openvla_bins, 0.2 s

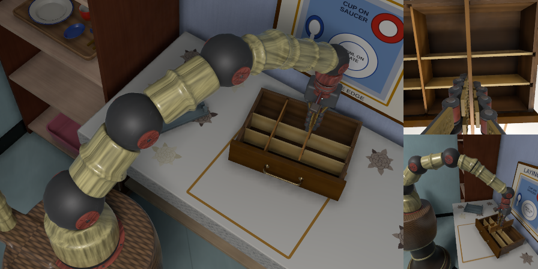R 334 -32 1644, -3 59 81, 92 34 -21, 4. Base. Camera 1471, 3 -59 -81

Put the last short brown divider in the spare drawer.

128 131 134 128 128 128 0 128 128 128
